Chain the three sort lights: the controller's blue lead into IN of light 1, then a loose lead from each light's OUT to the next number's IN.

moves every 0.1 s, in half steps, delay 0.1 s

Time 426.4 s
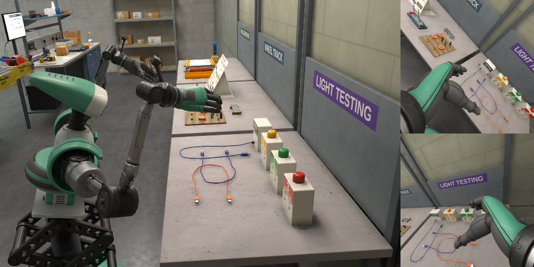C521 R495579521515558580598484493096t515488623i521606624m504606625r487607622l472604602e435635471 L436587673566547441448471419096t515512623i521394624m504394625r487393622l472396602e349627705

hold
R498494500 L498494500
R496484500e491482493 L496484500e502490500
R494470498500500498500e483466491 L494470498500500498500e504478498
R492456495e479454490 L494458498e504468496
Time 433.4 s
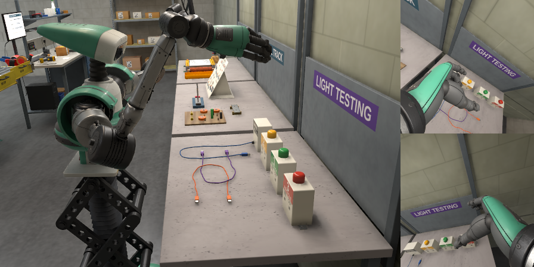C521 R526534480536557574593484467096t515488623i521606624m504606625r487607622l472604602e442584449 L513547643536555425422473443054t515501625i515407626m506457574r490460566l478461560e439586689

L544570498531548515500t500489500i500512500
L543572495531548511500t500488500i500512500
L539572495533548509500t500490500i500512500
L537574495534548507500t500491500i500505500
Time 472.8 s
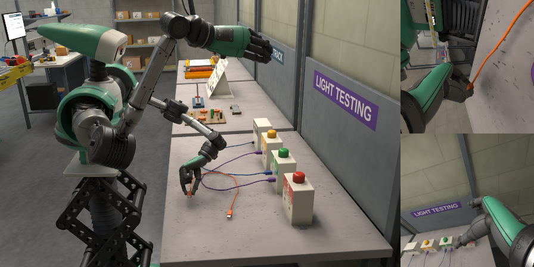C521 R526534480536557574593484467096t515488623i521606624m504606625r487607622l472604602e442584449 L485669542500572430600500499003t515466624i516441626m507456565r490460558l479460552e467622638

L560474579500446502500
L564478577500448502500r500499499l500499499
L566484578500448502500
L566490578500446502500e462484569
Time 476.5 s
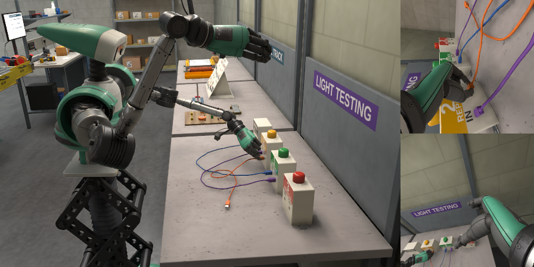C521 R525534480536557574593484467096t515488623i521606624m504606625r487607622l472604602e442584449 L557668608569572499500501600003t516466624i516441626m507455563r490457556l478458551e455614670

L508500503500504500500t502465483i505535480
L512502503500506500500t501465483m499500500
L518500505m500500499
L521500508500504498500
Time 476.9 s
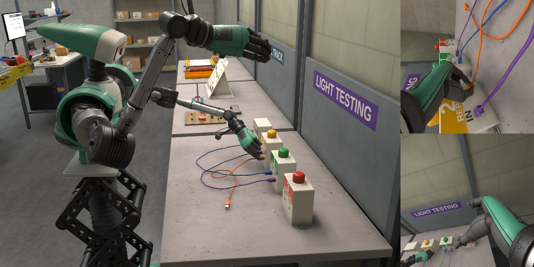C521 R525534480536557574593483467096t515488623i521606624m504606625r487607622l472604602e442584449 L558668608569573497504501600002t517465624i516441626m506455563r490457556l478458551e455615669

L525500508
L527500508
L529500510t503465483
hold
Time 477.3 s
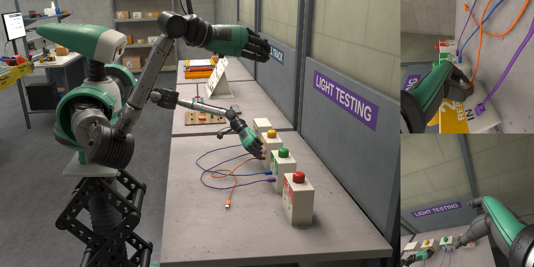C521 R525534480536557574593483467096t515488623i521606624m504606625r487607622l472604602e442584449 L559668609568573495505501600001t518464624i516440626m507455563r490457556l478458551e456615667

L525502510
hold
hold
L514502505500494498500t499470486i506534483
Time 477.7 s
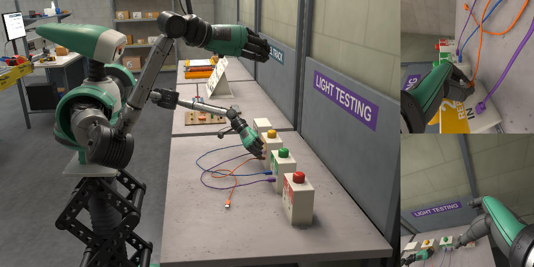C521 R525534480536557574593483467096t515488623i521606624m504606625r487607622l472604602e442584449 L560668609568573495506501600000t520463624i516439626m507455563r490457556l478458551e457615667

L504502502500492498500t498474489i505530486
L498502500t498478490i504527488
L494500498500494498500t498479492i504524490
L494500498500496500500t499481493i503523491
